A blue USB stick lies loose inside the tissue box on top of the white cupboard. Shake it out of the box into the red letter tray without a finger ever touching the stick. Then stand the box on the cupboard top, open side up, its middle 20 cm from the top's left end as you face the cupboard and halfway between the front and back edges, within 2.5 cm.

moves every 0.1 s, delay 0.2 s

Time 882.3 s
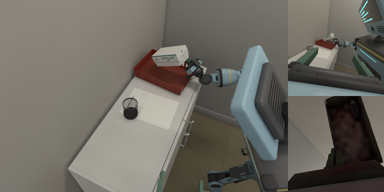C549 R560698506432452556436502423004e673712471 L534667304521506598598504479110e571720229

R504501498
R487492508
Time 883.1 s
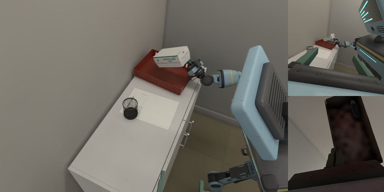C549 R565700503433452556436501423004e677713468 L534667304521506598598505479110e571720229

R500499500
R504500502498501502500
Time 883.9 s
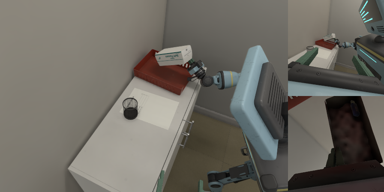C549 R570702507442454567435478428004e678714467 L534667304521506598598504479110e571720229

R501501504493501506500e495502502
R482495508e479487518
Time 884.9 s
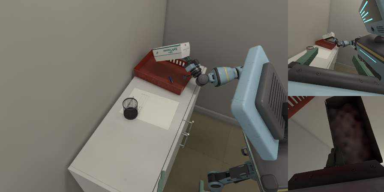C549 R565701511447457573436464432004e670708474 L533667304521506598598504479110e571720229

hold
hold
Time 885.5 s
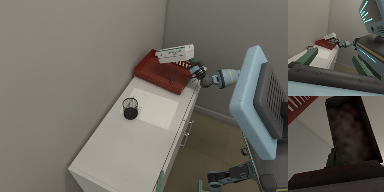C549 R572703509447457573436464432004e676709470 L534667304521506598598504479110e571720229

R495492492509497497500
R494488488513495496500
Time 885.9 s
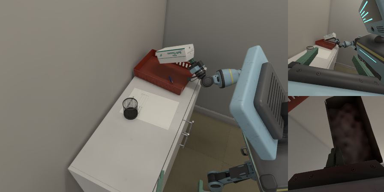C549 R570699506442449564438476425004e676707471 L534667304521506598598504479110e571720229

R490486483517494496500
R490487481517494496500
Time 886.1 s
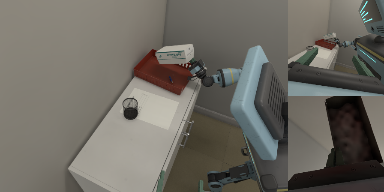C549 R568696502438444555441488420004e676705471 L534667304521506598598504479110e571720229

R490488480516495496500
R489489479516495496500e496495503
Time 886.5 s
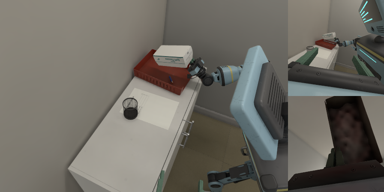C549 R564691493430437534448512416004e675701473 L534667304521506598598504479110e571720229

R487492475517495496500
R487492474517495497500
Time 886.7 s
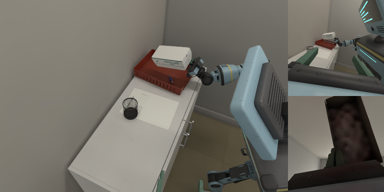C549 R561689488427435523452525416004e674700474 L534667304521506598598504479110e571720229

R486493473516495497500
R486494473516496496500
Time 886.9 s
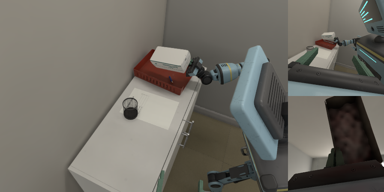C549 R558687482425435511456537419004e672698475 L534667304521506598598504479110e571720229

R486495471517496496500e493495504
R486496470517495496500e493496504
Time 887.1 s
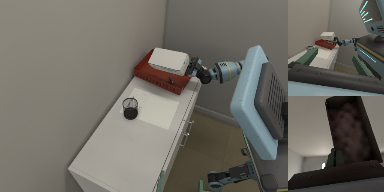C549 R555686476423436501459548422004e670696476 L534667304521506598598504479110e571720229

R485496470517495497500
R484498470517496497500
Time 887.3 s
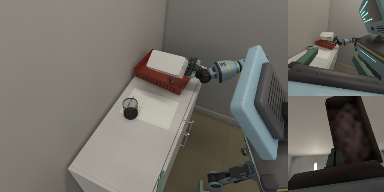C549 R552685469421439490464560428004e669695477 L534667304521506598598504479110e571720229

R484499468517496497500
R484499467517496496500
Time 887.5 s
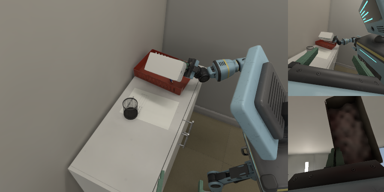C549 R549684463420443479467569436004e666693478 L534667304521506598598504479110e571720229

R484500467517496496500e487497505
R483501467516496497500e486499506
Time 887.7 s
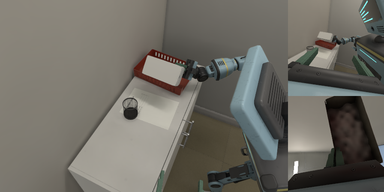C549 R545684455420449470471578445004e663692479 L534667304521506598598504479110e571720229

R483502466516496497500
R482503465517497497500
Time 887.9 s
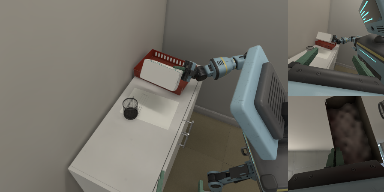C549 R541685448419455461475585454004e660692480 L534667304521506598598504479110e571720229

R482505465517497497500
R483505465517497497500
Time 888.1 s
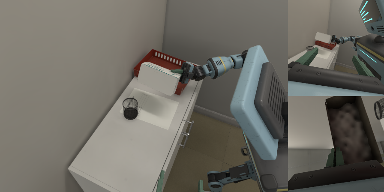C549 R538685440419463454478591465004e656691482 L534667304521506598598504479110e571720229

R482505464517497496500
R481506464517497496500
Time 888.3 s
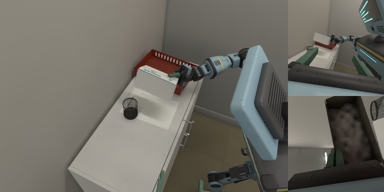C549 R534686432420471447481595477004e651690483 L534667304521506598598504479110e571720229

R481507463517497497500
R482508463517497497500
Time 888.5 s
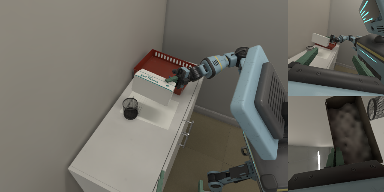C549 R530688424420481442484598490004e644689484 L534667304521506598598504479110e571720229

R482509464517497496500
R481509464517497496500
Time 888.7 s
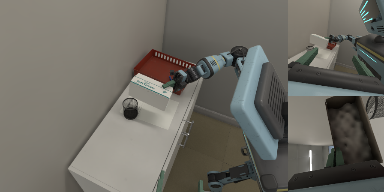C549 R526690416422491439486599503004e637688484 L534667304521506598598504479110e571720229

R481510464518497497500
R481511464518498497500
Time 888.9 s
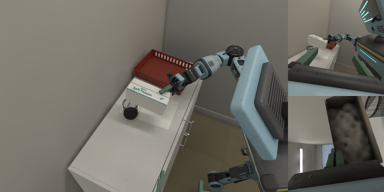C549 R522692408423502436489598515004e629687484 L534667304521506598598504479110e571720229

R481512464517498496500
R482512465517498496500
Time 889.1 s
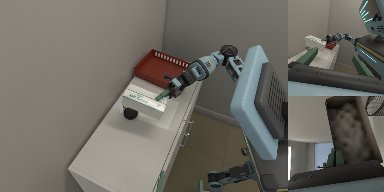C549 R517694399424512436491595529004e619686483 L534667304521506598598504479110e571720229

R482513466517498497500
R482514466517498496500e454497482
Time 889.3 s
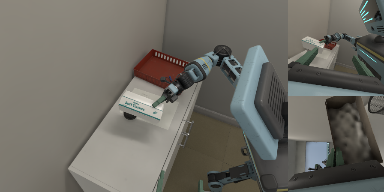C549 R513697392426523437493591541004e609685480 L534667304521506598598504479110e571720229

R483514467517499496500e455495479
R483516468517499496500
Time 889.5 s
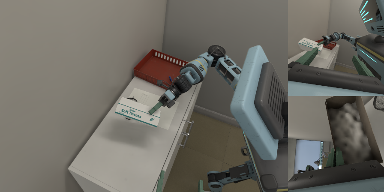C549 R509700384428533440495585553004e599684476 L534667304521506598598504479110e571720229

R483516469517499496500
R484516470517499495500
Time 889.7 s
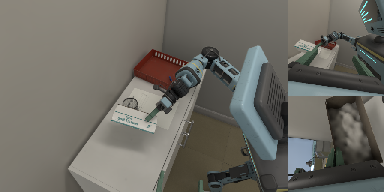C549 R506704377429543444497577563004e589682471 L534667304521506598598504479110e571720229

R485517472517499495500
R486518474517499496500
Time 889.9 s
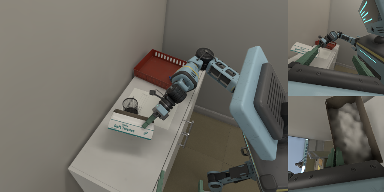C549 R502708370431553450499568573004e580679463 L534667304521506598598504479110e571720229

R488519476517499495500e470485463
R489519478517499495500e473486462
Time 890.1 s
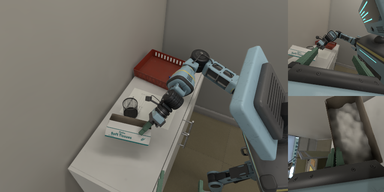C549 R499712364434561457501558581004e572676455 L534667304521506598598504479110e571720229

R489519480517500495500e475488460
R491521483517500494500e478491460
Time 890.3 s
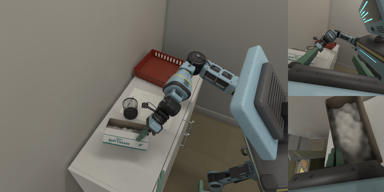C549 R496716359437569465502547588004e566673447 L534667304521506598598505479110e571720229

R492520486516500494500e481494461
R494522489516500493500e483496462
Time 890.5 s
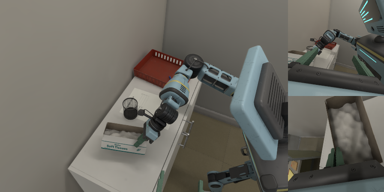C549 R494721355440576475504535594004e561671438 L534667304521506598598504479110e571720229

R497522493516500493500e486498464
R499521496515500493500e490499469
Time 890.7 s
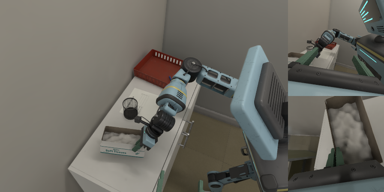C549 R493726353444582484506523597004e558670429 L534667304521506598598504479110e571720229

R500519499509500496500
R500516500503500499500
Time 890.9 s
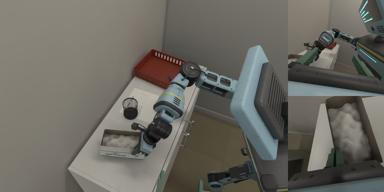C549 R493731352449586494506510599004e556670422 L534667304521506598598504479110e571720229

R501512501
R500508500
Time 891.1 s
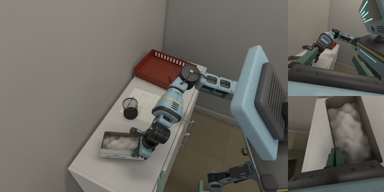C549 R493734352450587497507508599004e555672421 L534667304521506598598504479110e571720229

hold
hold
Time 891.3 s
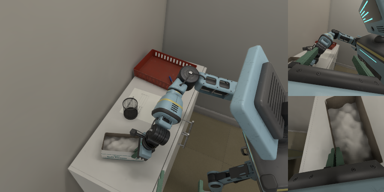C549 R493736352450587497507508599004e555673421 L534667304521506598598504479110e571720229

hold
R500500501500500500516
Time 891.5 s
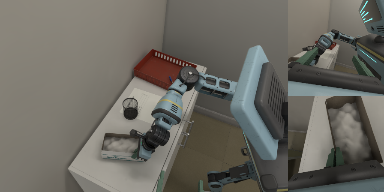C549 R493736352450587497507507600004e555673420 L534667304521506598598504479110e571720229

R500498500500500500520
R501494500
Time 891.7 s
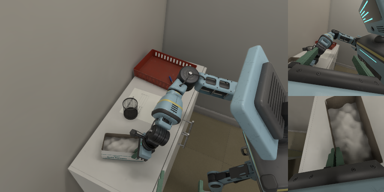C549 R493736352450587497507507600011e555673420 L534667304521506598598504479110e571720229

R504488501499500500531
R507479503
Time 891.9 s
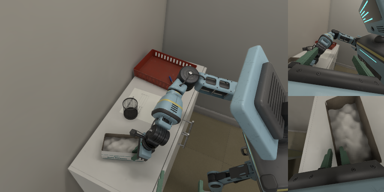C549 R493735352450587497507507600024e555672421 L534667304521506598598504479110e571720229

R510471503500500500540
R514467503500500500540e507478506
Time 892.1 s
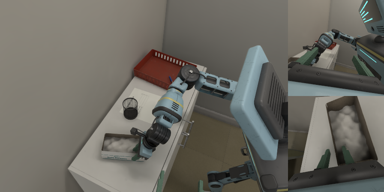C549 R494731352450587496507508599052e556670422 L534667304521506598598504479110e571720229

R517467502500500500540
R519471502500500500529
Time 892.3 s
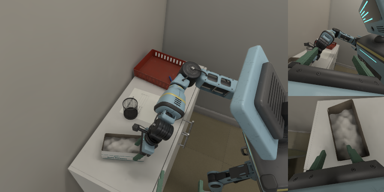C549 R497724353450587496507508599081e557666424 L534667304521506598598504479110e571720229

R519478502
R515485501
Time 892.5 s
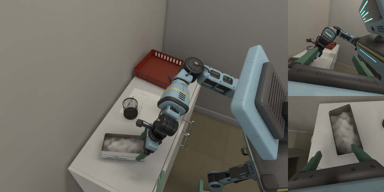C549 R501717354450586496506508599109e559662426 L534667304521506598598504479110e571720229

R510491500
hold
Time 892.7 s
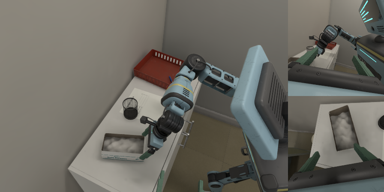C549 R505713354450586496506508599110e560660428 L534667304521506598598504479110e571720229

R501499500
hold
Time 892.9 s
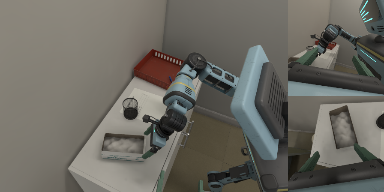C549 R506712354450586496506508599110e561659428 L534667304521506598598504479110e571720229

hold
hold
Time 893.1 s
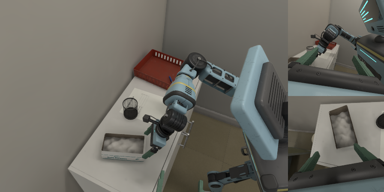C549 R506712354450587496507508599110e561659428 L534667304521506598598504479110e571720229

hold
hold
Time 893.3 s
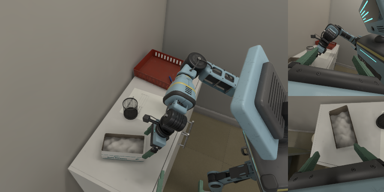C549 R506712354450587496507508599110e561659428 L534667304521506598598504479110e571720229

hold
hold
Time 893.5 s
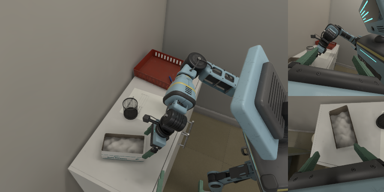C549 R506712354450587496507508599110e561659428 L534667304521506598598504479110e571720229

hold
hold
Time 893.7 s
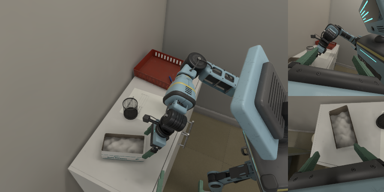C549 R506712354450587496507508599110e561659428 L534667304521506598598504479110e571720229

done
